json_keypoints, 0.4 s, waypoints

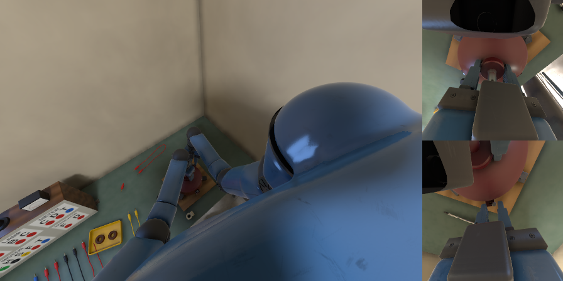R 494 -233 83, -12 21 -97, 85 52 1, 24. L 435 -149 102, 0 1 -100, -92 -40 0, 51. Base. Camera 85 -44 951, 44 -35 -83, -62 -78 0
{"right": {"points": [508.3, -257.8, 199.5, 475.4, -244.1, 82.8, 512.7, -221.3, 83.2]}, "left": {"points": [435.2, -149.7, 221.8, 402.4, -163.1, 101.7, 468.0, -134.9, 101.9]}, "base": [0.0, 0.0, 0.000]}

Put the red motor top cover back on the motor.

{"right": {"points": [512.9, -257.4, 179.2, 480.1, -243.7, 62.5, 517.4, -220.8, 62.9]}, "left": {"points": [435.8, -150.3, 222.7, 407.8, -161.9, 102.6, 464.3, -137.7, 102.8]}, "base": [0.0, 0.2, 0.000]}
